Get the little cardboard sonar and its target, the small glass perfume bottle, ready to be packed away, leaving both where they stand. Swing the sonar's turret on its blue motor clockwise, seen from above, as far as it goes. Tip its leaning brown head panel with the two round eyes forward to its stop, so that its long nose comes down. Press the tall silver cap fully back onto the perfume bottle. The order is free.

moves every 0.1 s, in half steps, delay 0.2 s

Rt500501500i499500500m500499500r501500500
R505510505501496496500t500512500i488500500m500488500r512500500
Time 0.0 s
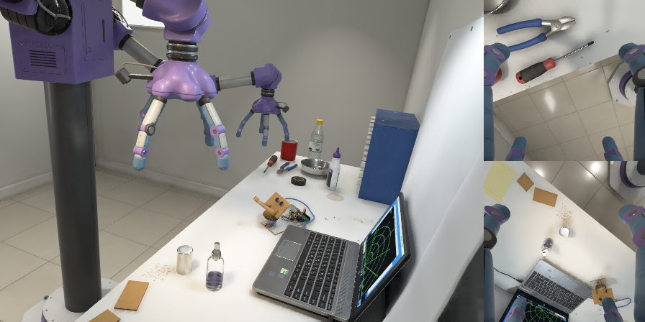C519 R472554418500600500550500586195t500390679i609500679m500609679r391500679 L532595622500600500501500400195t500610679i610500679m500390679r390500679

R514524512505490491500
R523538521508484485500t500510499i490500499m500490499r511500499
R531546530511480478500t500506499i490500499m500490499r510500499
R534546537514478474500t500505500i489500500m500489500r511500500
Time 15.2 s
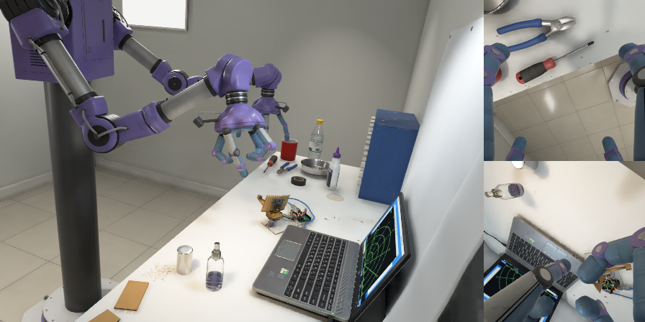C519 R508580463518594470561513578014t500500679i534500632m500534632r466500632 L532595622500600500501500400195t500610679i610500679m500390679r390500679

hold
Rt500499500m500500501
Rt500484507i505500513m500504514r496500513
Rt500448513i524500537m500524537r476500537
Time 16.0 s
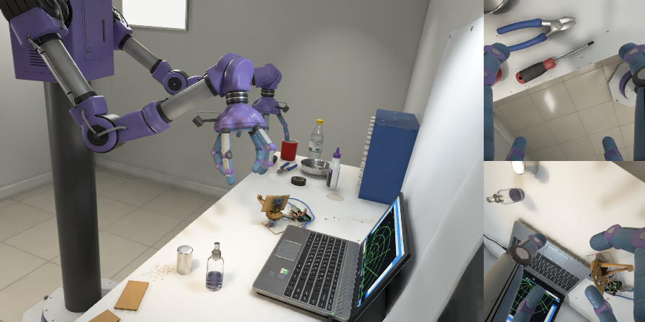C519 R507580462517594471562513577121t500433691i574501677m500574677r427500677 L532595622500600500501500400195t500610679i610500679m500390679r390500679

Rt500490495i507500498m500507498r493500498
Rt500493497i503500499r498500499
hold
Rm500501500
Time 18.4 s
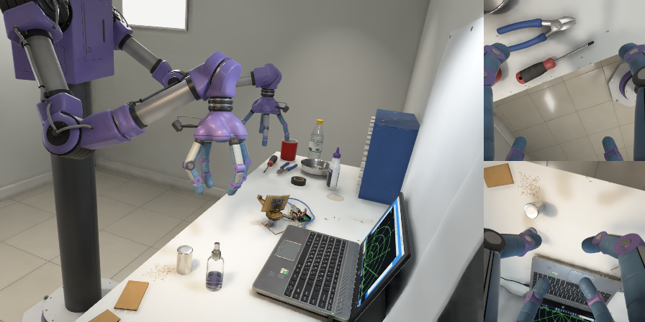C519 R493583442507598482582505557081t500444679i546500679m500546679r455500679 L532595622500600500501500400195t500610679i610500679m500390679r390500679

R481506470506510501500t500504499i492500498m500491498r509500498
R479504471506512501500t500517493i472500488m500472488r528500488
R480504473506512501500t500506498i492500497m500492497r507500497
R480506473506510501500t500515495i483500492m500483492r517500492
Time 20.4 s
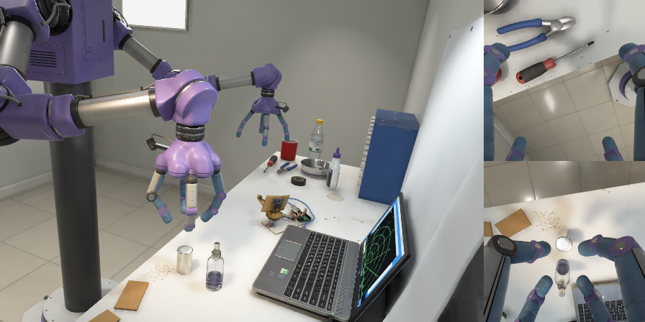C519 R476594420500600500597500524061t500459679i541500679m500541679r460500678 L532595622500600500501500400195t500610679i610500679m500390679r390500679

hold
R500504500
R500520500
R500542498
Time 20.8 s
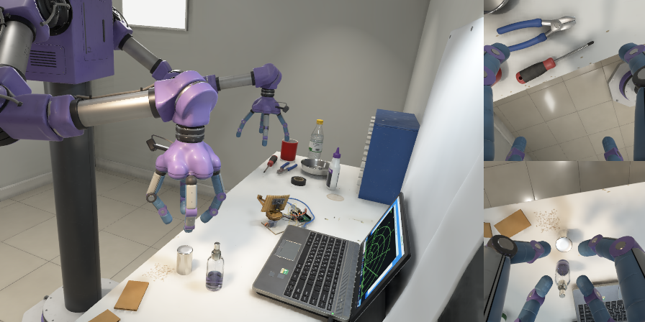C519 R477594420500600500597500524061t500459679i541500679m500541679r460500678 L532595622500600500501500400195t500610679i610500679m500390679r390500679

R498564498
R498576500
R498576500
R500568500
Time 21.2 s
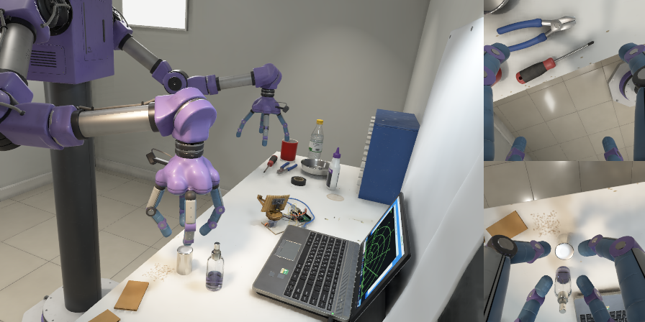C519 R476604420500600500597500524061t500459679i541500679m500541679r460500678 L532595622500600500501500400195t500610679i610500679m500390679r390500679

R500552500
R500538500
R500520500
hold
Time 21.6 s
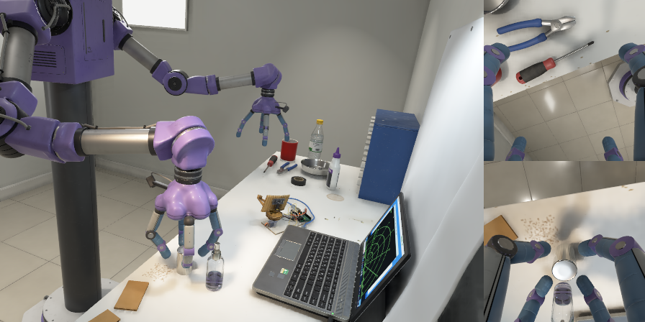C519 R476618419500600500597500524061t500459679i541500679m500541679r460500678 L532595622500600500501500400195t500610679i610500679m500390679r390500679

hold
Rt500505500i495500500m500495500r504500501
hold
Rt500505500i495500500m500495500r504500500
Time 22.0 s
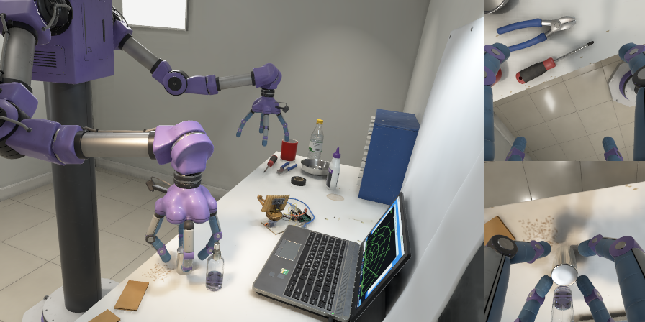C519 R476619420500600500597500524061t500460679i541500679m500541679r460500678 L532595622500600500501500400195t500610679i610500679m500390679r390500679

Rt500505500i495500500m500495500r506500500
Rt500505500i495500500m500495500r506500500
Rt500505500i495500500m500495500r505500500
Rt500505500i495500500m500495500r506500500
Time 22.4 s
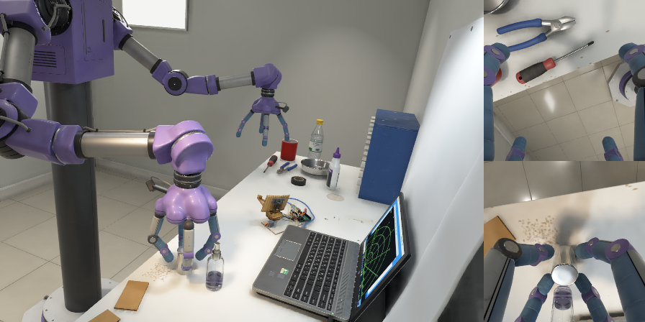C519 R476619420500600500597500524047t500467679i534500679m500534679r466500679 L532595622500600500501500400195t500610679i610500679m500390679r390500679

Rt500505500i495500500m500495500r506500500
Rt500505500i494500500m500494500r506500500
Rt500505500i494500500m500494500r506500500
Rt500500499i494500500m500499500r501500500
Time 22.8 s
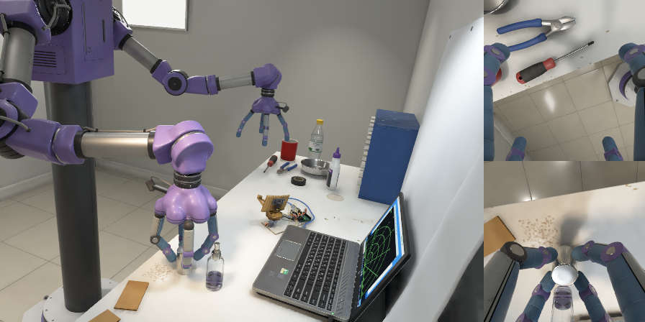C519 R476619420500600500597500524034t500474679i527500679m500528679r473500679 L532595622500600500501500400195t500610679i610500679m500390679r390500679

Rt500505497i492500496m500491496r509500496
Rt500511494i484500491m500483491r517500491
Rm500483491r517500491
hold
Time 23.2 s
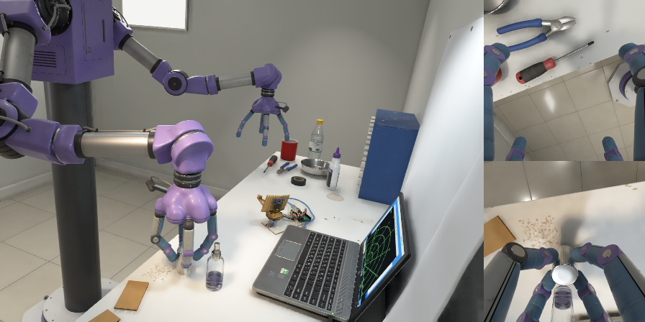C519 R476619420500600500597500524032t500475679i525500680m500526679r474500680 L532595622500600500501500400195t500610679i610500679m500390679r390500679

Rm500485492
hold
Rt500511495
Ri485500492m501484492r517501491
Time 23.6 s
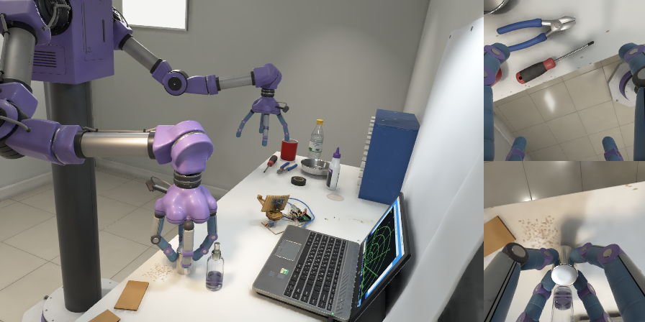C519 R476619420500600500597500524030t500475678i525500679m500525679r475500679 L532595622500600500501500400195t500610679i610500679m500390679r390500679

R500496500i484500492r518501491
R500478500t500511494i484500491m500483491
R500454500t500512494i483500491r518500490
R500430500m500482491r519500490
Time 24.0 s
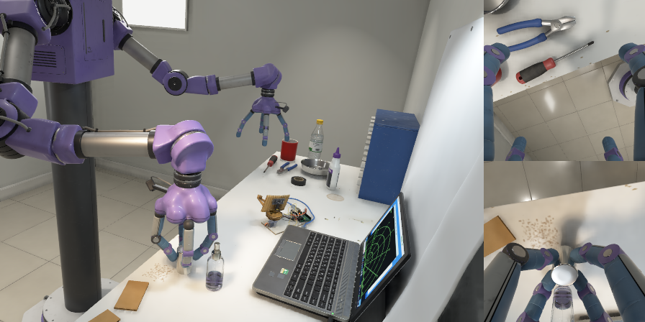C519 R476617420500600500597500524030t500475678i525500679m500525679r475500679 L532595622500600500501500400195t500610679i610500679m500390679r390500679

R500414498t500513494i482499490m500481490r520500489
R502404498t500514493i479499489m500479489r522500488
R506402497
R523410492
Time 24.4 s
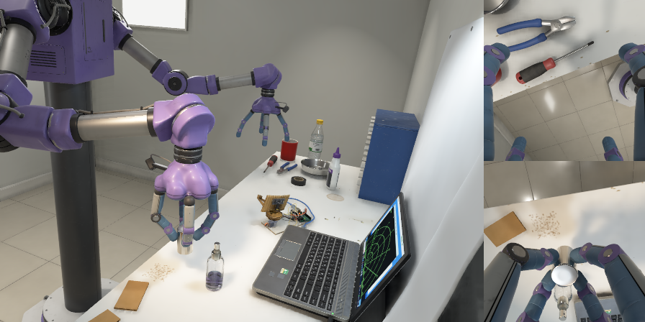C519 R476600420501600500597500524030t500476678i525500679m500525679r475500679 L532595622500600500501500400195t500610679i610500679m500390679r390500679

R546424485500502502500
R569452477
R581480476
R574496481500500500500
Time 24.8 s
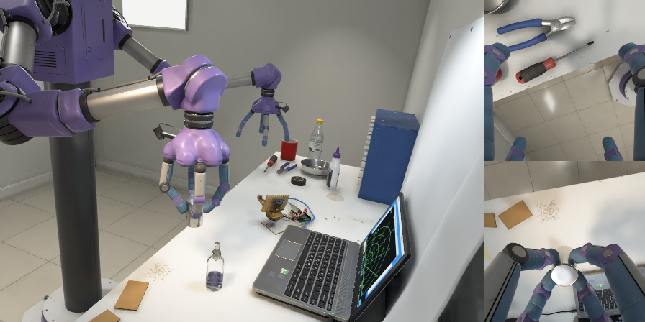C519 R483585417500600500597500524030t500476678i525500679m500525679r475500679 L532595622500600500501500400195t500610679i610500679m500390679r390500679

R556502485
R531502491
hold
hold
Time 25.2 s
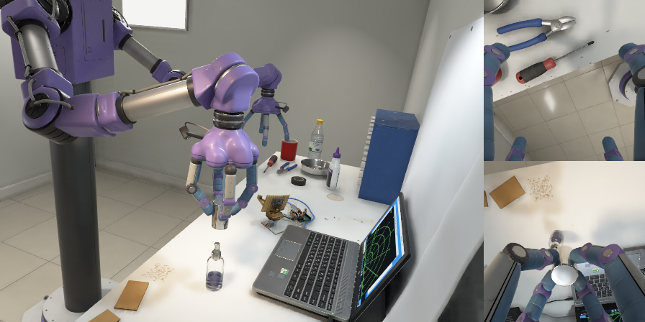C519 R497584413499600501597500524030t500476678i525500679m500525679r475500679 L532595622500600500501500400195t500610679i610500679m500390679r390500679

Rm501479489r522501488
R500502498
R496504486
R491510477
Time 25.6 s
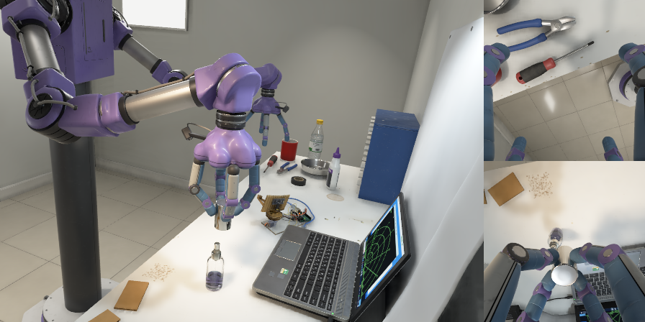C519 R497584413500600500597500523030t500476678i525500679m500525679r475500679 L532595622500600500501500400195t500610679i610500679m500390679r390500679

R490520473
R491528477
R496534486
R497536494
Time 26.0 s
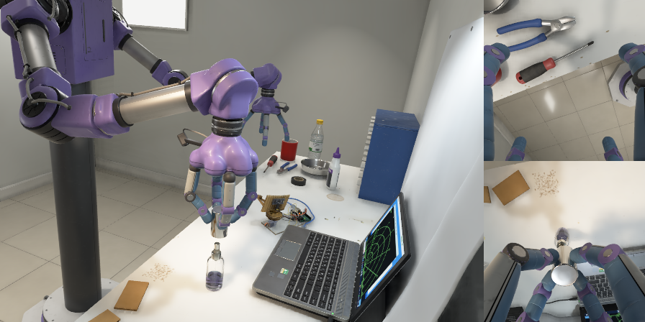C519 R495588408500600500597500523030t500476678i525500679m500525679r475500679 L532595622500600500501500400195t500610679i610500679m500390679r390500679

R500534500
R500530502
R500524502
R500518500
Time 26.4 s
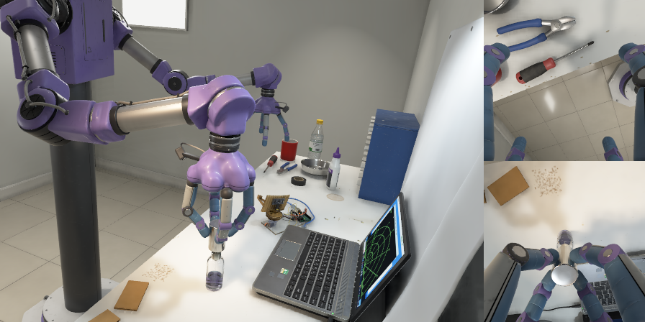C519 R495594407500600500597500524030t500476678i525500679m500525679r475500679 L532595622500600500501500400195t500610679i610500679m500390679r390500679

R500510500
hold
hold
hold
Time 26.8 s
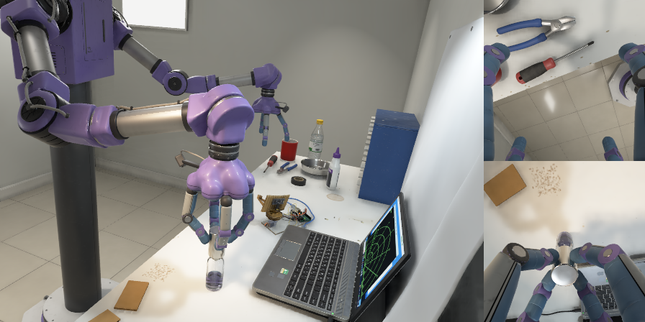C519 R495597407500600500597500524030t500476678i525500679m500525679r475500679 L532595622500600500501500400195t500610679i610500679m500390679r390500679

R500508500
R500514500
R500518500
R500516500
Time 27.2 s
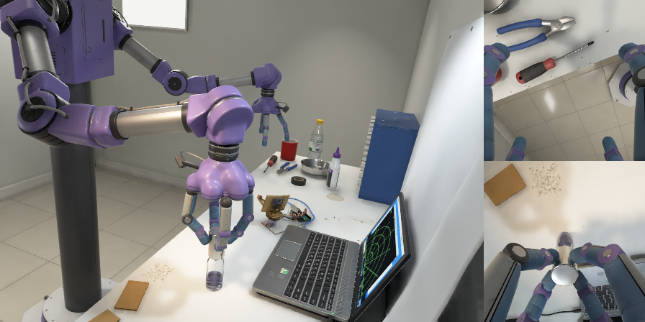C519 R495599407500600500597500523030t500476678i525500679m500525679r475500679 L532595622500600500501500400195t500610679i610500679m500390679r390500679

R500518500
R500522500
R498526500
R498530500
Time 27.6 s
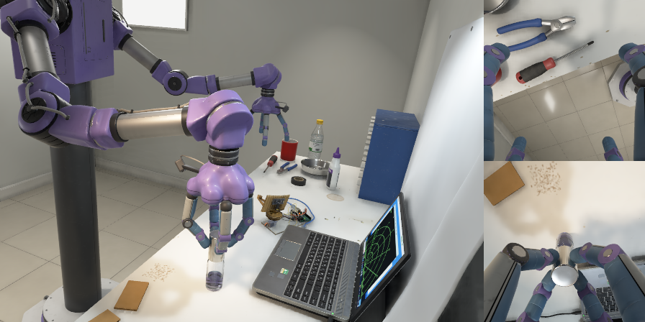C519 R495600407500600500597500524030t500476678i525500678m500525678r475500678 L531595622500600500501500400195t500610679i610500679m500390679r390500679

hold
R496526501
R496518501
R496508501
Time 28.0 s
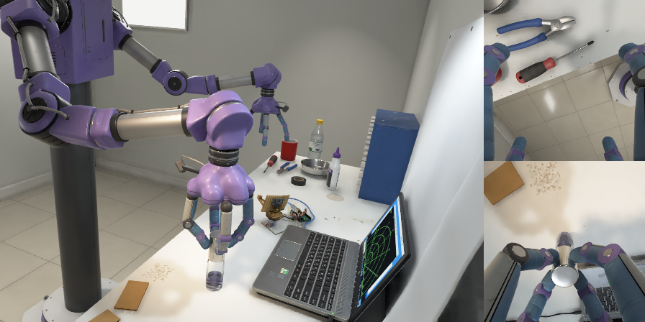C519 R495600407501600500597499524029t500476678i525499678m501525678r476500678 L531595622500600500501500400195t500610679i610500679m500390679r390500679

R498500500
R498496500
R498492500t500515492i479501488r521500488
R500490500
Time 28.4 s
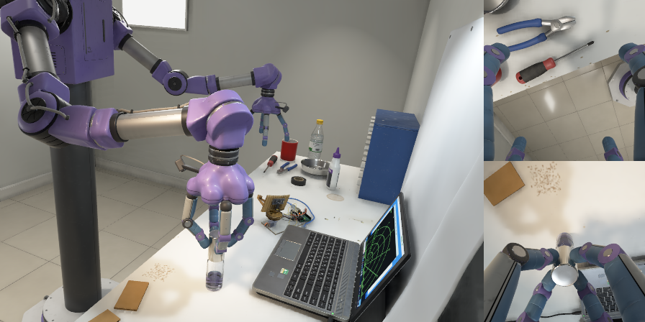C519 R495600407500600500597500524030t500475678i525499679m501525678r476500678 L532595622500600500501500400195t500610679i610500679m500390679r390500679

Rm499478488
hold
hold
hold
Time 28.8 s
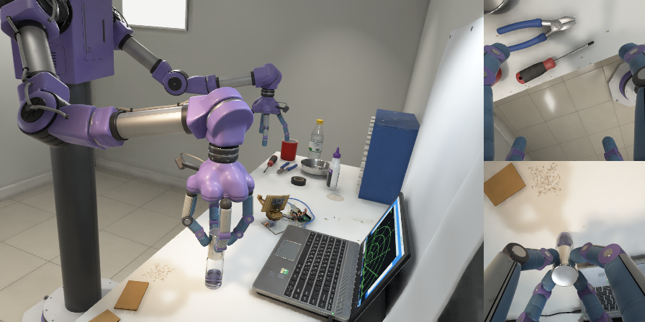C519 R495599407500600500597500523030t500476678i525500678m500525678r475500678 L532595622500600500501500400195t500610679i610500679m500390679r390500679

R500502500
R500506500
R500506500i479499488m501478488r522501488
R500504500t500511495i484499492m501484492r517501492
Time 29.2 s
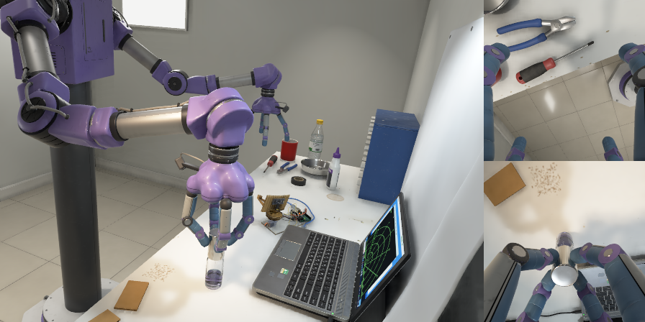C519 R495599407500600500597500523030t500476678i525500678m500525678r475500678 L532595622500600500501500400195t500610679i610500679m500390679r390500679

Rt500504498i494500497m500494497r506500497
Rt500499500i501500500m500501500r499500500
Rt500497500i503500500m500503500r497500500
Rt500495500i504500500m500505500r495500500
